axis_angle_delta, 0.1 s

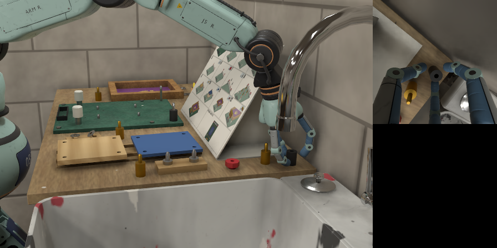R 675 -262 25, 32 0 -95, 17 -98 5, 38, tips 0 -27 147, 23 14 147, -24 14 147. Base. Camera 243 -1115 391, 20 93 -30, 98 -21 1

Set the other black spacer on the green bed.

position: 0.0 0.0 0.0; gripper: 3.7; thumb: 0.0 0.3 0.0; index: -0.3 -0.2 0.0; middle: 0.2 -0.1 0.0
base: 0.0 0.0 0.0
